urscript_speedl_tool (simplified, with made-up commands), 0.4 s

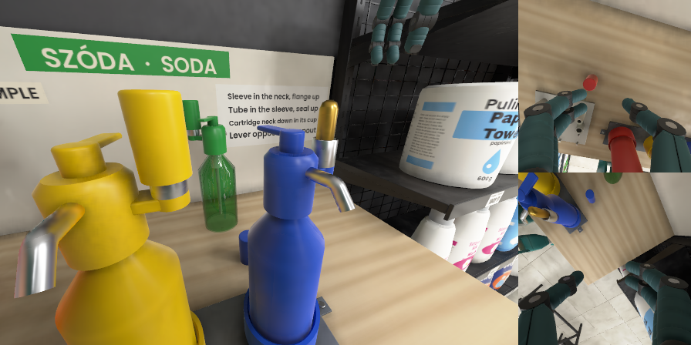R 190 -66 298, -1 100 0, 17 0 99, 59, tips 0 -39 145, 12 38 147, -12 37 147. L -438 134 219, 0 100 0, 85 0 52, 50, tips 0 34 145, 12 -33 146, -12 -33 147. Base. Camera 300, 0 37 93, 100 0 0

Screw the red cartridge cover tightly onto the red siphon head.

right: speedl(in_tool([0.000, 0.000, 0.000, 0.00, 0.00, 0.00]), a=5)
right: rq_move(134)
right: set_thumb([0.000, 0.000, 0.000])
right: set_index([0.000, 0.000, 0.000])
right: set_middle([0.000, 0.000, 0.000])
left: speedl(in_tool([-0.018, -0.085, 0.141, 0.00, 0.00, 0.00]), a=5)
left: rq_move(153)
left: set_thumb([0.000, 0.000, 0.000])
left: set_index([0.000, 0.000, 0.000])
left: set_middle([0.000, 0.000, 0.000])
set_base([0.000, 0.000, 0.000])
